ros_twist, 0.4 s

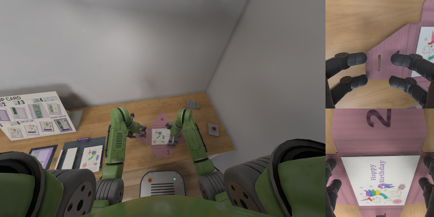R 383 -65 19, 1 26 -97, -100 0 0, 126, tips 19 -72 147, 18 73 146, -18 72 146, -18 -72 146. L 386 146 45, 1 -19 -98, -1 -98 19, 31, tips 18 22 131, 18 -25 132, -18 -25 132, -18 22 130. Base. Head -2 55. Camera 103 -2 742, 57 -3 -82, -4 -100 0

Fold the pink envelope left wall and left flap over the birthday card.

right_twist: {linear: {x: 0.000, y: 0.000, z: 0.000}, angular: {x: 0.00, y: 0.00, z: 0.00}}
right_gripper: {position: 0.114}
right_thumb: {thumb_x: 0.000, thumb_y: 0.000, thumb_z: 0.000}
right_index: {index_x: 0.000, index_y: -0.003, index_z: 0.001}
right_middle: {middle_x: 0.000, middle_y: 0.000, middle_z: 0.000}
right_ring: {ring_x: 0.000, ring_y: 0.000, ring_z: 0.000}
left_twist: {linear: {x: 0.001, y: -0.075, z: 0.077}, angular: {x: -0.06, y: 0.00, z: 0.00}}
left_gripper: {position: 0.025}
left_thumb: {thumb_x: 0.000, thumb_y: 0.000, thumb_z: 0.000}
left_index: {index_x: 0.000, index_y: 0.004, index_z: -0.003}
left_middle: {middle_x: 0.000, middle_y: 0.004, middle_z: -0.002}
left_ring: {ring_x: 0.000, ring_y: 0.000, ring_z: 0.000}
cmd_vel: {linear: {x: 0.000, y: 0.000}, angular: {z: 0.000}}
head: {pan: 0.00, tilt: 0.00}
